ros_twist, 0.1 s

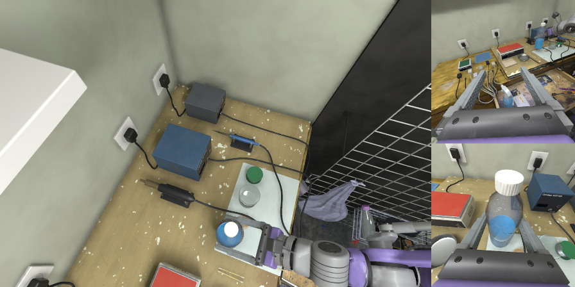R 538 -82 943, 88 0 -47, 0 -100 0, 63. L 158 363 1051, 91 -30 -28, -32 -95 -4, 80. Camera 535 -9 1564, 16 -44 -89, -94 -34 -1

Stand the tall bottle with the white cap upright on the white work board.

right_twist: {linear: {x: -0.064, y: -0.018, z: -0.048}, angular: {x: 0.00, y: 0.00, z: 0.00}}
right_gripper: {position: 0.058}
left_twist: {linear: {x: 0.000, y: 0.000, z: 0.000}, angular: {x: 0.00, y: 0.00, z: 0.00}}
left_gripper: {position: 0.080}
